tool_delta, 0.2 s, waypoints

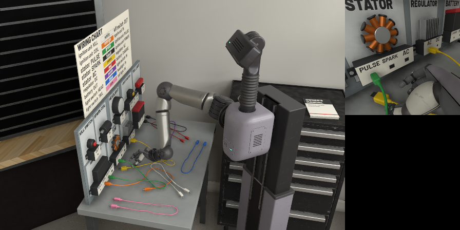R -210 1087 1452, -78 58 -25, -31 0 95, 22, tips 12 16 105, 13 63 105, 5 37 62, -9 34 55. Base. Camera 1122, 0 49 87, 100 1 0

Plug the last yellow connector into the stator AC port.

R501501500500500500499t499500500m500500500r500500500 B500500500
